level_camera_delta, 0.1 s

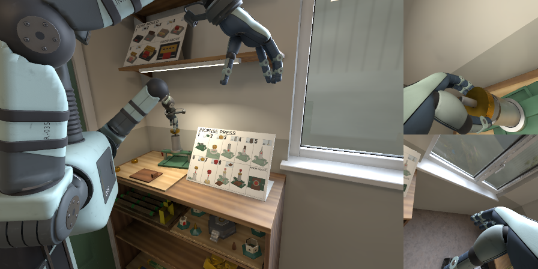R 91 -4 384, 0 100 0, 97 0 23, 81, tips 13 -10 103, 18 89 104, 3 90 105, -11 90 102. L -177 270 1125, 0 100 -1, 2 -1 -100, 49, tips 13 -8 105, 20 -70 106, 5 -71 105, -9 -37 46. Base. Camera 507, -1 26 96, 100 5 0

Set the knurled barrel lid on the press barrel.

R500500499 L500512500500500500486t502470493i499515498m500516496r500500500 B500500500
